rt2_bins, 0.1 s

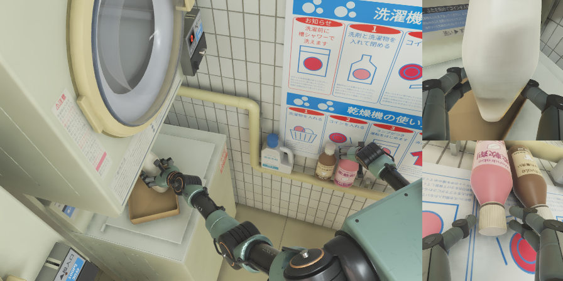R 508 -290 844, 50 -28 -82, 49 87 0, 46, tips 0 -32 145, 12 31 146, -12 31 146. L 752 426 956, 80 34 -49, 39 -92 -1, 56, tips 0 41 145, 12 -33 146, -12 -33 146. Camera -39 409 2141, 55 -16 -82, -43 -90 -12

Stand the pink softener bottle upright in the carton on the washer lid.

0 128 128 128 128 128 128 201 128 131 128 128 125 128 128 126 128 127 128 128 128 128 128 136 128 129 128 128 127 128 128 127 128
